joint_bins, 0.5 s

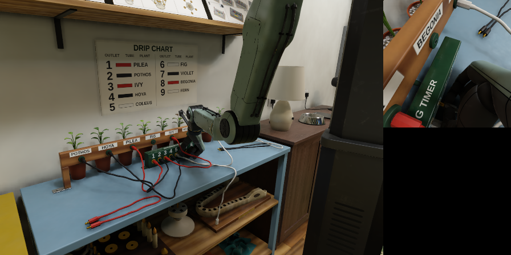R joints 33 11 79 -4 -70 83, 561 -287 796, 47 33 -81, -21 -86 -47, 0, tips 18 44 128, 25 68 132, 8 54 76, -13 52 68. Torso joints 744. Base. Camera -109 573 1263, 56 -78 -28, -81 -59 1

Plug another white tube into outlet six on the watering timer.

130 124 132 129 128 126 0 128 128 128 128 128 128 128 128 128 128 128 128 128 128 128 128
